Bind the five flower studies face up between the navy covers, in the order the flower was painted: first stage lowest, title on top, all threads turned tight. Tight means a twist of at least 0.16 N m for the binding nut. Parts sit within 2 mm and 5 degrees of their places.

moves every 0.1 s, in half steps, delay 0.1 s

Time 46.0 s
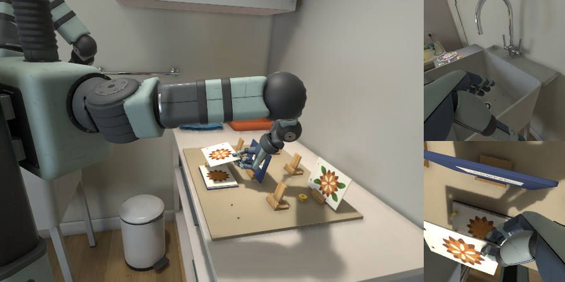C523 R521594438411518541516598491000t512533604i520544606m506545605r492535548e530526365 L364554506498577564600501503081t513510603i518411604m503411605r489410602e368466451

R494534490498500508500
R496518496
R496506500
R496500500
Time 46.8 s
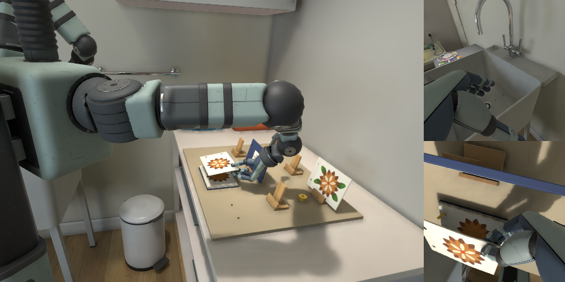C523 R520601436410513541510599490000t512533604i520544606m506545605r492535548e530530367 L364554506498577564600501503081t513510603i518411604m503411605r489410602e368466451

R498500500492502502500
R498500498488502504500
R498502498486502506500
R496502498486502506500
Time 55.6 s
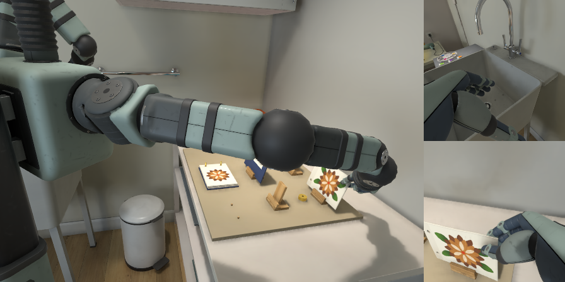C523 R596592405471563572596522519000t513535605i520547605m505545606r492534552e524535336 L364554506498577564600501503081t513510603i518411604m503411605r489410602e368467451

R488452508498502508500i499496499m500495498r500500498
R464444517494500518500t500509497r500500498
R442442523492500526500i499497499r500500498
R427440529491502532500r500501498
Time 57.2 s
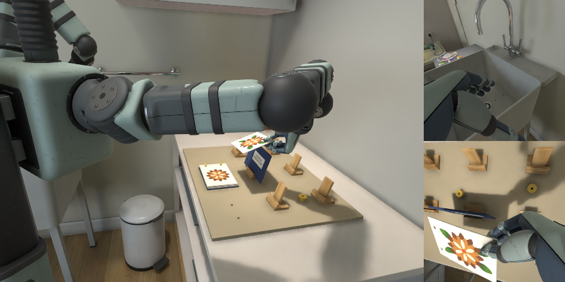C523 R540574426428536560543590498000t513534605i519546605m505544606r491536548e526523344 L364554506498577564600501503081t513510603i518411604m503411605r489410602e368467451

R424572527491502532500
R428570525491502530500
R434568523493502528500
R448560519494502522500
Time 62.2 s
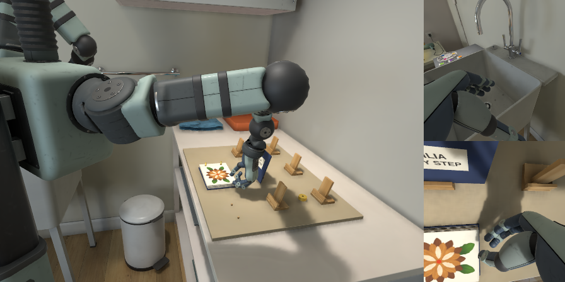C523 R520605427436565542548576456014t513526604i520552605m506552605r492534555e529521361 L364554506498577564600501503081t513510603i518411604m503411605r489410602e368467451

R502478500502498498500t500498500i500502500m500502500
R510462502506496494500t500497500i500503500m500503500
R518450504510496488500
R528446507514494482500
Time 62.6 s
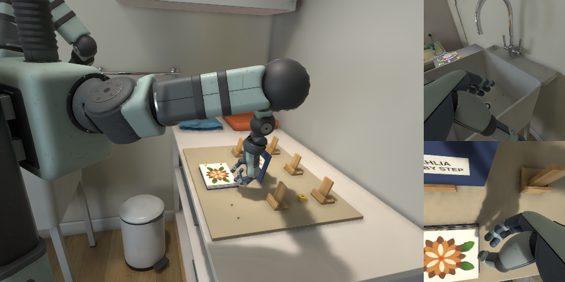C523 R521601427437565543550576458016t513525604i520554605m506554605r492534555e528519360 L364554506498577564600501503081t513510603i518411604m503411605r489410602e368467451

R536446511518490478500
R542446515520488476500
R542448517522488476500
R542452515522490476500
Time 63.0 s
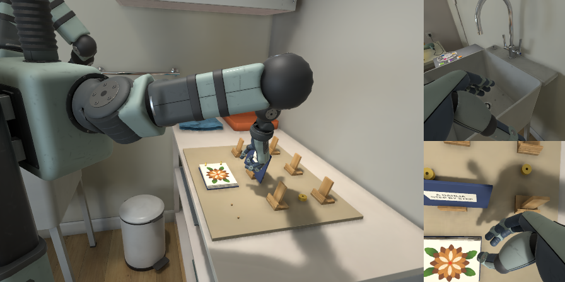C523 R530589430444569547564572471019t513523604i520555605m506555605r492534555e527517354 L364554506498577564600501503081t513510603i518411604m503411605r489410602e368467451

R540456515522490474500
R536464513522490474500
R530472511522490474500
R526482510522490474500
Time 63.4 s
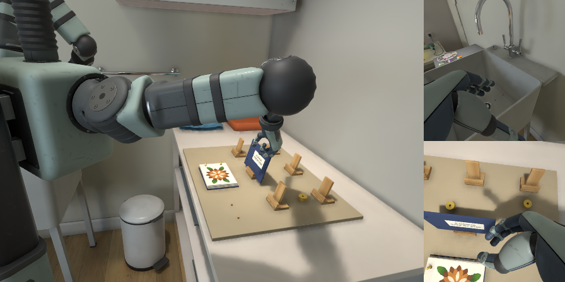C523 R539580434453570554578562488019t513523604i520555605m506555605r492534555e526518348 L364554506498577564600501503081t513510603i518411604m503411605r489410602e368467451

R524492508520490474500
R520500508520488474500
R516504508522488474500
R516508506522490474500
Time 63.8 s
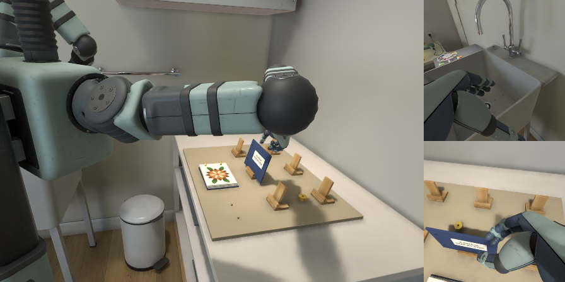C523 R545578436462569562589546503019t513523604i520555605m506555605r492534555e525525341 L364554506498577564600501503081t513510603i518411604m503411605r489410602e368467451

R516510504520490476500
R512512502518492480500
R506514502514494484500
R502512502510496488500
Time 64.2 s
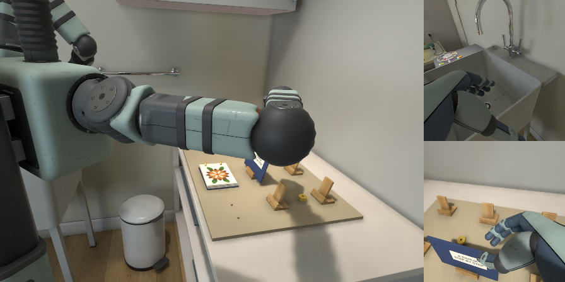C523 R549581438469565569595528516019t513523604i520555605m506555605r492534555e523534334 L364554506498577564600501503081t513510603i518411604m503411605r489410602e368467451

R498510500
R496504500502498498500
hold
hold
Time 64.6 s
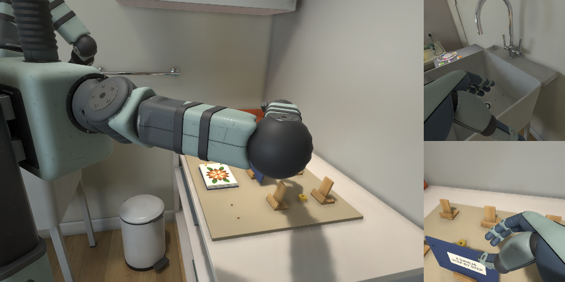C523 R550583438471564572596522519019t513523604i520555605m506555605r492534555e522536332 L364554506498577564600501503081t513510603i518411604m503411605r489410602e368467451

R498498498
L502502500498504500500
L514508506496512502500
L530518511492522502500
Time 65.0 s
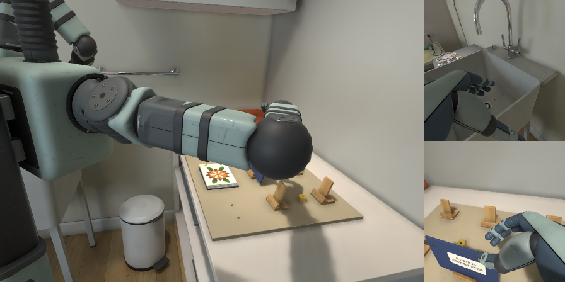C523 R550583438471563572596522519019t513523604i520555605m506555605r492534555e522537332 L365554506499578563600501501081t513510603i518411604m503411605r489410602e368467451

L548530515488532504500
L568540517482544506500e530512521
R498498500 L586550514480558508500e538516525
L604558508480568508500e541522531
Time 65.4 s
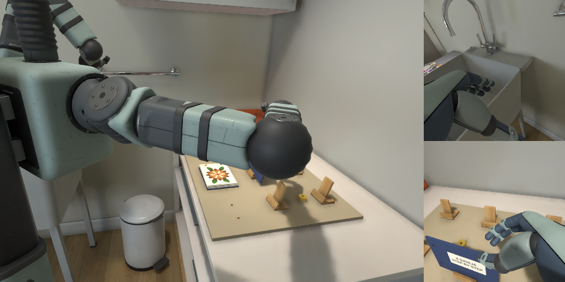C523 R550583438471563572596522519019t513523604i520555605m506555605r492534555e522537332 L378562510512584552596504473081t513510603i518411604m503411605r489410602e373469455

L620568500478576508500e545528535
L634576486480584508500
L645580469484590506500
L653582449486594502500
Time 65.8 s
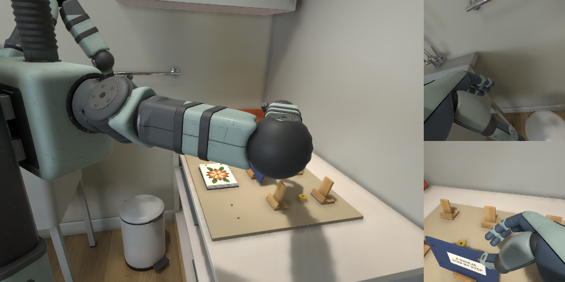C523 R550583438471563572596522519019t513523604i520555605m506555605r492534555e522536332 L407578508529592526564501423081t513510603i518411604m503411605r489410602e383474462

L657578431490596498500
L654572413498594492500
L650562397504590484500
L642548387510584478500e549574535
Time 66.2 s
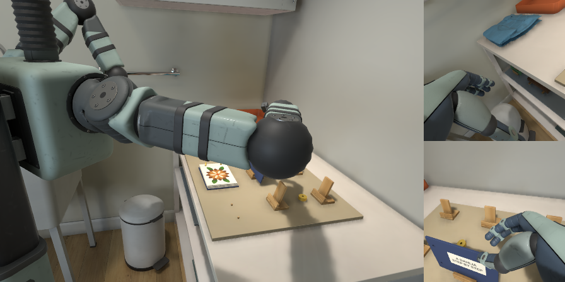C523 R550583438471563572596522519019t513523604i520555605m506555605r492534555e522536332 L441594492539592496499496400081t513510603i518411604m503411605r489410602e395486470

L630532384515574472500e543580535
L616518384519562468500e541582529
L602504390521548466500e540580519
L588494400523534466500e536584515
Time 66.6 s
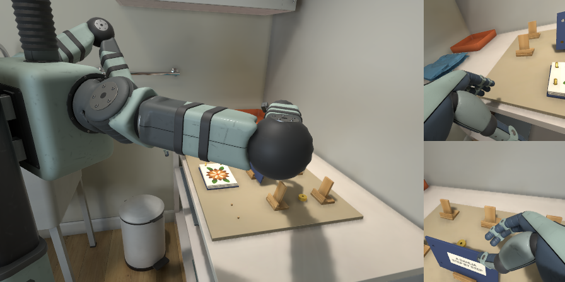C523 R550583438471563572596522519019t513523604i520555605m506555605r492534555e522537332 L469601467551585484450513414081t513510603i518411604m503411605r489410602e405502476

L572484415523520466500e532580509
L557480429521510470500e530576503
L543478443522500476500e528570497
L531480457520494482500e526560492
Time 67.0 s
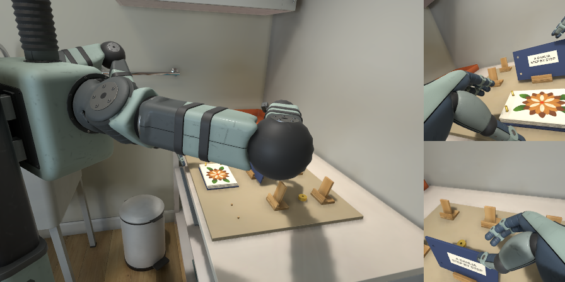C523 R550583438471563572596522519019t513523604i520555605m506555605r492534555e522537332 L485598450567574490445539426081t513510603i518411604m503410605r489410602e412520479

L521484470516490486500e524552490
L514488478512486490500e514548490
L508490486510486494500e510542492
L502494492508488498500e508532494
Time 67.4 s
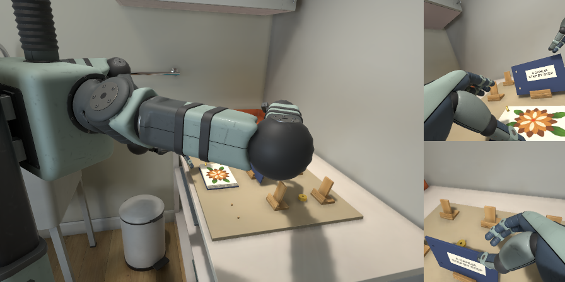C523 R550583438471563572596522519019t513523604i520555605m506555605r492534555e522537332 L491595444574568504456552427081t513510603i518411604m503410605r489410602e416532478

L500496494506490500500e510522494
L498498496504494500500
hold
hold
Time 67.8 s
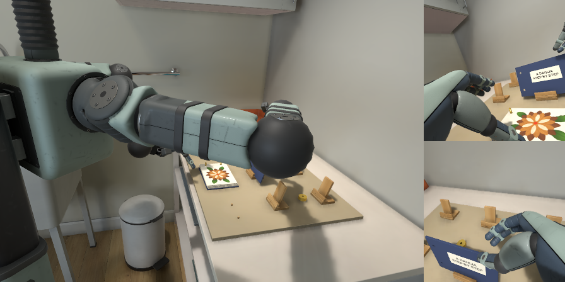C523 R550583438471563572596522519019t513523604i520555605m506555605r492534555e522536332 L491594443573567511460555426081t513510603i518411604m503411605r489410602e418537476

hold
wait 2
L496498498500498500500
hold
L496498500
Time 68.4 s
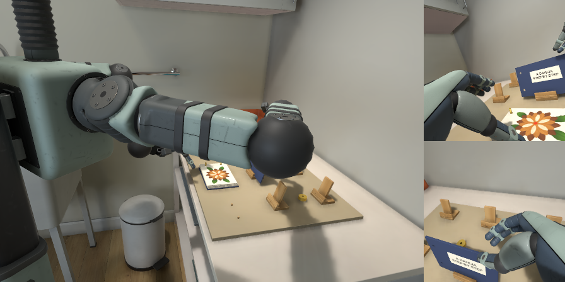C523 R550583438471563572596522519019t513523604i520555605m506555605r492534555e522536332 L491594443573567511461555426081t513510603i518411604m503410605r489410602e418538476

hold
L496498500
hold
L500504498
L504512496
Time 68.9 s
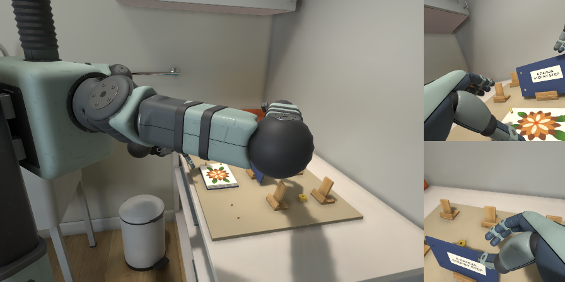C523 R550583438471563572596522519019t513523604i520555605m506555605r492534555e522536332 L491594443573567511461555426081t513510603i518411604m503410605r489410602e418538476

L510524494500502500500
L514532494
L516538492
L516536492500500498500
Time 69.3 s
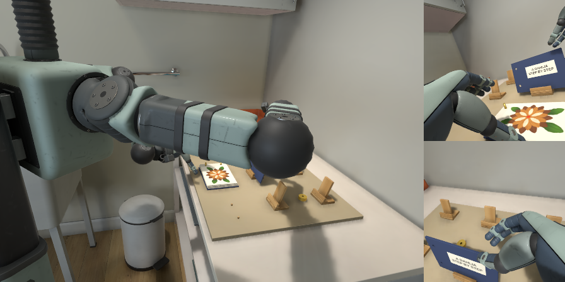C523 R550583438471563572596522519019t513523604i520555605m506555605r492534555e522536332 L494600442573567511460555427081t513510603i518411604m503410605r489410602e421539473

L514530494
L512524496500502500500
L508514500
L504506502
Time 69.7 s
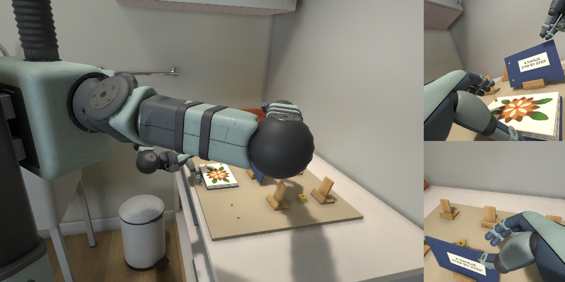C523 R550583438471563572596522519019t513523604i520555605m506555605r492534555e522536332 L497606441574567510460555427081t513510603i518411604m503411605r489410602e424543469

hold
hold
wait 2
L500498500
L502498500
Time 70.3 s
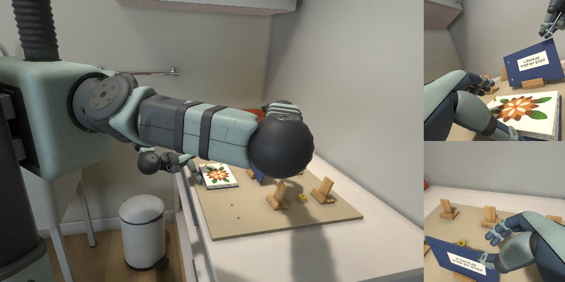C523 R550583438471563572596522519019t513523604i520555605m506555605r492534555e522536332 L498607441574567510460555427081t513510603i518411604m503411605r489410602e424543468

L504498502
L504498502
L504498502
L502498500
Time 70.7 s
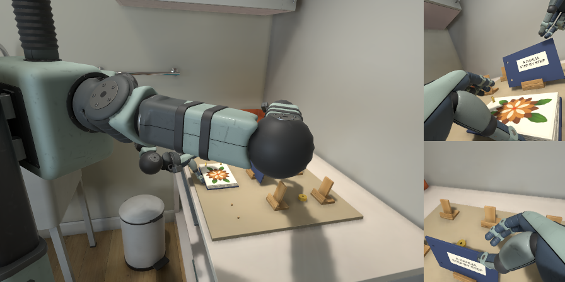C523 R550583438471563572596522519019t513523604i520555605m506555605r492534555e522536332 L499607442574567510460555427081t513510603i518411604m503411605r489410602e424543468

L502500500
hold
hold
L496498498
hold
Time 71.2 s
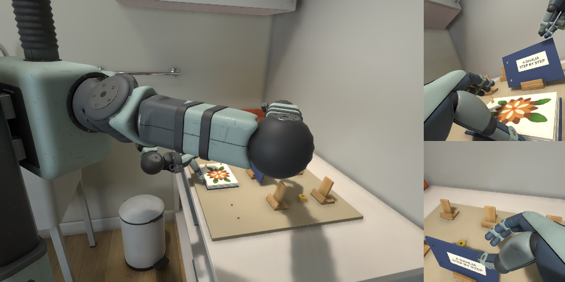C523 R550583438471563572596522519019t513523604i520555605m506555605r492534555e522536332 L500607442574567510460555427081t513510603i518411604m503410605r489410602e425544468

hold
R496504500 L494498498
R494512498 L486496498
R492522498 L472492499
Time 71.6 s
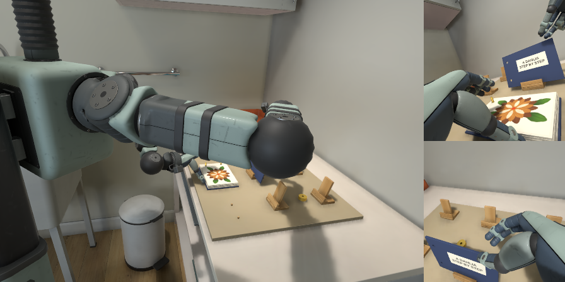C523 R550583438471563572596522519019t513523604i520555605m506555605r492534555e522536332 L500607442574567510460555427081t513510603i518411604m503410605r489410602e425544468

R490530498t500502500i500498500m500499500 L458486499
R488530498t500505500i500495500m500495500 L444480499
R488530496t500505499i500498499m500498499 L434474501
R492520496t500501500i500499500m500499500 L434474501
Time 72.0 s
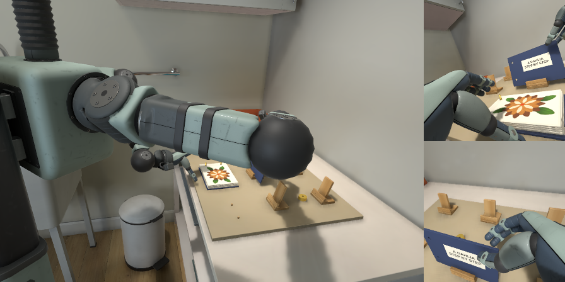C523 R548589438471563572596522519016t513525604i520554605m506554605r492534555e522536332 L491604441574567510460555427081t513510603i518411604m503411605r489410602e423540470

R494512498t500502500i500497500m500498500 L442476501
Rt500503501m500496501 L458482501
Rt500504500i500495500 L474490500
R498498498t500505500i500495500m500495500 L486496500
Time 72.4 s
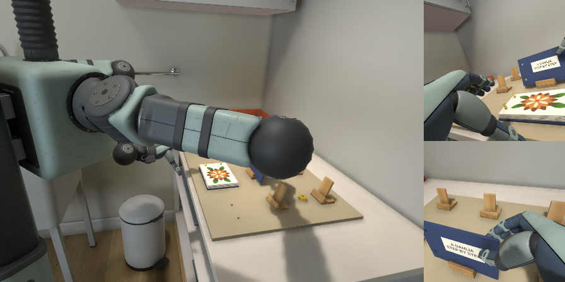C523 R547593438471563572596522519010t513528605i520550605m506551605r492534555e522537333 L480599442574567510460555427081t513510603i518411604m503410605r489410602e421534473

Rt500505500i500495500m500494500 L494498500
Rt500505500i500495500m500494500
Rt500502499i500498499m500499499
Rt500507497i499497498m499498498r500500499
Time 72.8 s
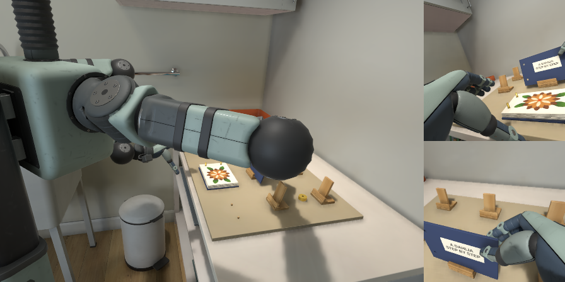C523 R547593438471563572596522519001t513532605i520546606m506546606r492534555e522537332 L478599442574567510460555427081t513510603i518411604m503411605r489410602e421533473

Rt501513495i499495498m499496497r500500497
Rt502515494i498494498m499494497
R500490500
R502480500i498493497m499493497r500500498
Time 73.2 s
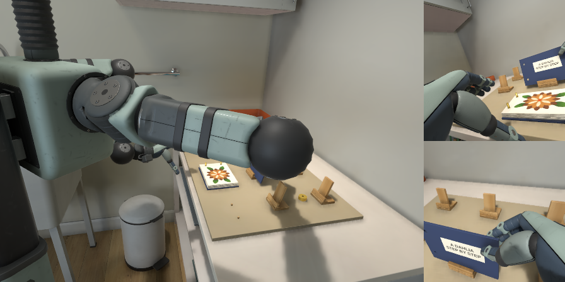C523 R547593438471563572596522519000t513533604i520545605m505546605r492534553e522537332 L478599442574567510460555427081t513510603i518411604m503411605r489410602e421533473

R504470502500502504500r500500498
R504466502498502508500r500500498
R500472500494502516500
R496484500490502524500t502514495r500500498
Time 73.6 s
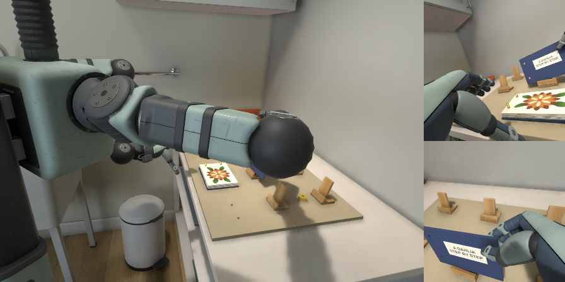C523 R549588438469563571595525519000t513533604i519545605m504545605r492534551e522536333 L478599442574567510460555427081t513510603i518411604m503411605r489410602e421533473

R494494500491502530500
R492498500491502534500
R490500498489502536500m501495497r500501498
R490502498489502534500
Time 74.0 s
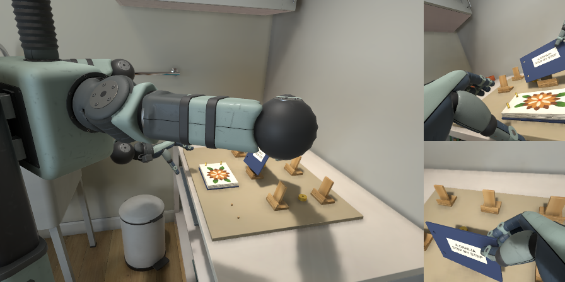C523 R548586438457560567587546514000t513533604i519545605m504544605r492534549e524530338 L478599442574567510460555427081t513510603i518411604m503411605r489410602e421533473

R488504498489502534500
R484504498489502536500
R478504496489502534500t501514494m499495498r500501499
R472506497491502534500
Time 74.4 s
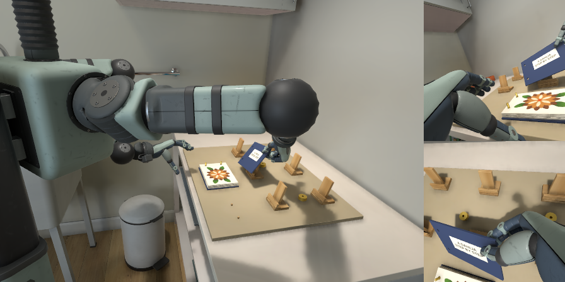C523 R545587438443552563572569508000t513533604i519545605m506545604r492535548e526525344 L478599442574567510460555427081t513510603i518411604m503411605r489410602e421533473

R466510495491502534500
R458512493489500534500e506506520
R454514493489500534500e504504522
R450514493489502534500e504504518 Le502498498
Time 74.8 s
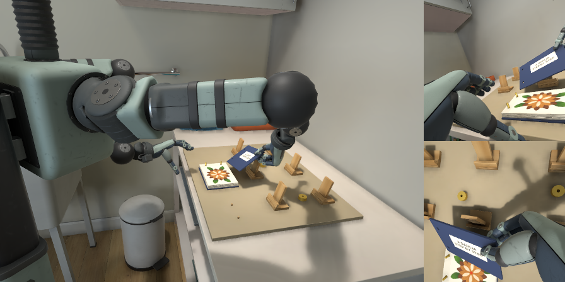C523 R538589437431541560552586500000t513533604i519545605m505545605r492536547e527524349 L478599442574567510460555427081t513510603i518411604m503411605r489410602e421533473

R448512493489502534500
R448516493489502534500
R450518493491502532500
R454520493491502530500
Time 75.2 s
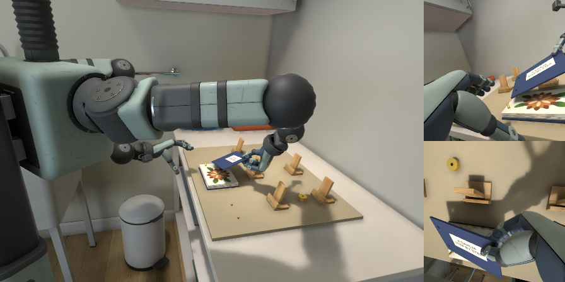C523 R527593435423528558528596491000t513533604i519545605m505545605r492536547e528525352 L478599442574567510460555427081t513510603i518411604m503411605r489410602e421533473

R464522495492502524500
R476524496496502516500
R486520496498500508500
R492514498
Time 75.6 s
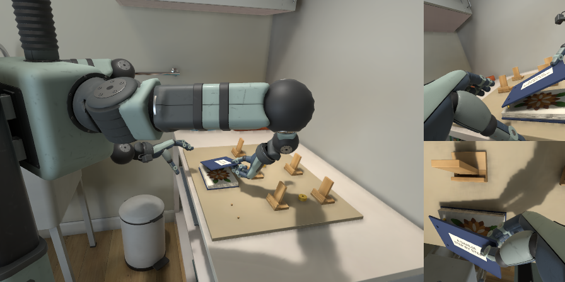C523 R519597434420517558510598485000t513533604i519545605m505545605r492536547e529528354 L478599442574567510460555427081t513510603i518411604m503411605r489410602e421533473

hold
hold
hold
R498500498502502502500
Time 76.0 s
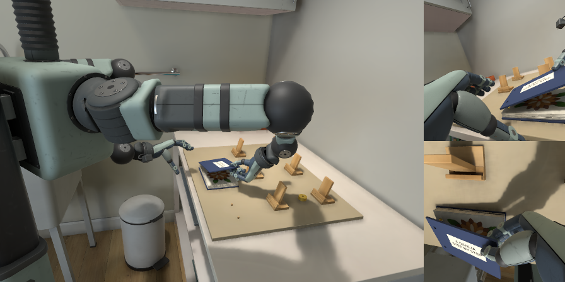C523 R519599434420516557509598485000t513533604i519545605m505545605r492536547e529528355 L478599442574567510460555427081t513510603i518411604m503411605r489410602e421533473

R498502498502504504500
R496506498504506506500
R496510498506508506500t500514495
R496512498504506504500
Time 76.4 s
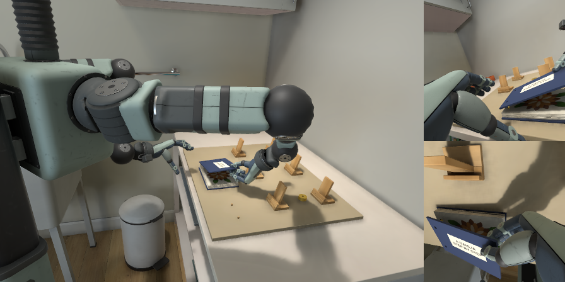C523 R518601434421512560505599487000t513533604i519545605m505545605r492536547e529530353 L478599442574567510460555427081t513510603i518411604m503411605r489410602e421533473

R496510498
R496508500500502498500
R496506500
R496504500
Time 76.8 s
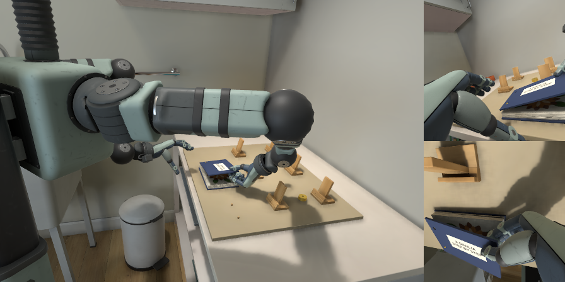C523 R518603434423511562504599488000t512533604i519545605m505545605r492536547e529531352 L478599442574567510460555427081t513510603i518411604m503411605r489410602e421533473

hold
R498500500
hold
hold
hold
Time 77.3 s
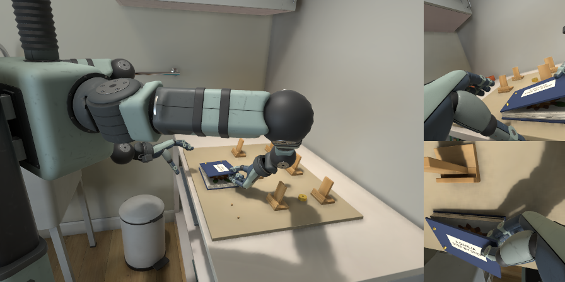C523 R518604434423511562504599488000t512533604i519545605m505545605r492536547e529532353 L478599442574567510460555427081t513510603i518411604m503410605r489410602e421533473

R496498498498500498500t500507498i500496499m500498499
Rt500501500i500499500m500499500
R498498500498500498500t500499500i500501500m500501500
R498498500498500496500
R498498500496500494500t500500499i500502500m500501500
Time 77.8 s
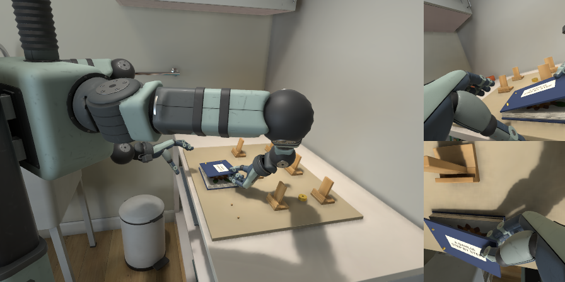C523 R518604434423512562505599487002t512531605i520546606m506546605r492536547e529531353 L478599442574567510460555427081t513510603i518411604m503411605r489410602e421533473

R496498500496498494500t500499500m500502500
R496498500492498490500t500495500i500505500m500505500
R496498500488498486500i500505500m500505500r500499504
R496500502484498480500r500499505
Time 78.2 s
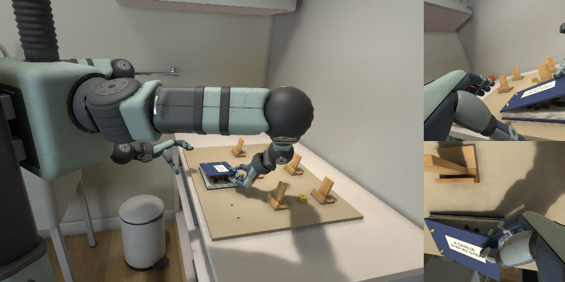C523 R518604434423519561510598483006t512530605i520549606m506548605r492536547e529530354 L478599442574567510460555427081t513510603i518411604m503411605r489410602e421533473

R494502502480498474500r500500506
R494500502477498472500r500499505
R494500502477498472500
R494502502478498474500r500499502
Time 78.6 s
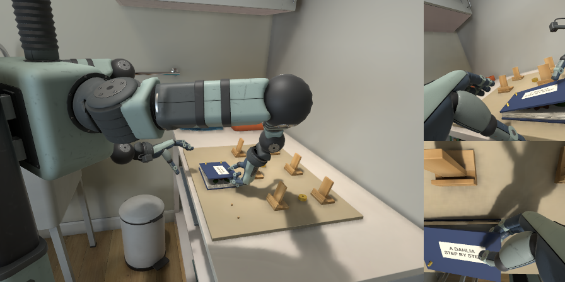C523 R518605434427540556527591470013t512526605i520552606m506552605r492535553e529525358 L478599442574567510460555427081t513510603i518411604m503411605r489410602e421533473

R494502502478498474500
R496500494482498478500r500500501
R500500486488498484500
R506500474494498492500m500501500
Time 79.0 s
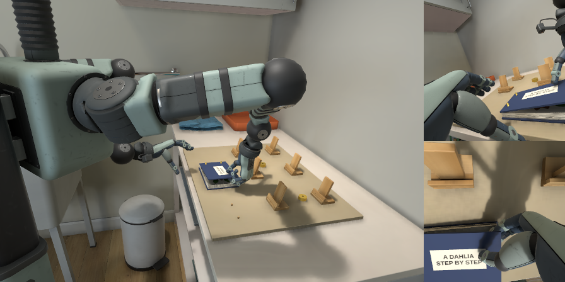C523 R518607434436561547544579457013t512526605i520553606m506551605r492534555e529519366 L478599442574567510460555427081t513510603i518411604m503411605r489410602e421533473

R507498468
R507492470
R506488476
R502486484
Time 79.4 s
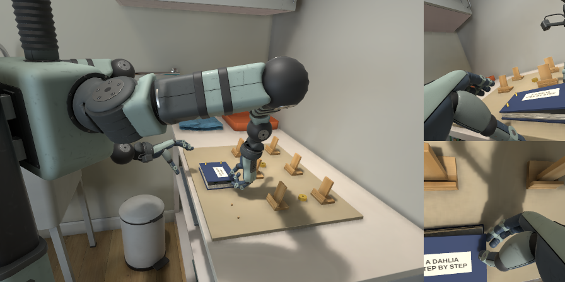C523 R520607428438564545547576455014t512526605i520553606m506552605r492534555e528519362 L478599442574567510460555427081t513510603i518411604m503411605r489410602e421533473

R500488492
R498492496
hold
hold
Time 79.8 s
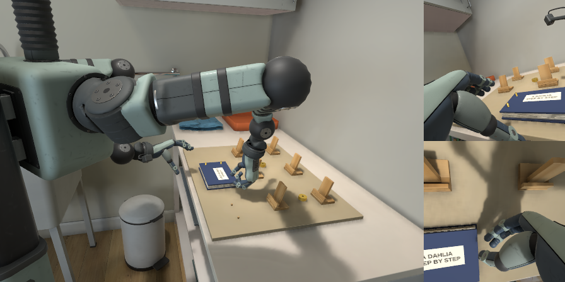C523 R520604426438565545547576455014t512526605i520553606m506552605r492534555e528519360 L478599442574567510460555427081t513510603i518411604m503411605r489410602e421533473

R498492500 Lt500499501i500502501m500502500r500502500
R498484500t500499500i500501500m500501500 Lt500496501i500505501m500505500r500505500
R500476500500494496500t500495500i500505500m500505500 Lt500496501r500505500
R506472498502488494500t500492500i500508500m500508500 Lt500494501i500505500m500505500r500505500
